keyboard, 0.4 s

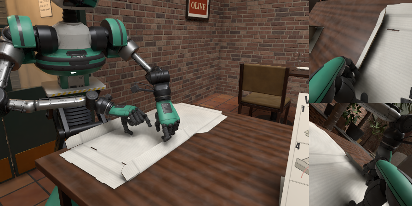R -60 367 815, 51 85 -10, 84 -52 -16, 49, tips 18 3 120, 15 91 125, 6 44 74, -10 40 66, -21 39 59. L 25 370 748, -9 97 25, -35 -26 90, 27, tips 15 -13 110, 18 -66 105, 6 -44 74, -10 -40 66, -22 -39 59. Base. Camera 1182, 0 30 95, 100 0 0

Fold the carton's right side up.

R> a1 w1 z8 thumb -2 1 0 L> d7 r9 s5 z7 index -2 -12 4
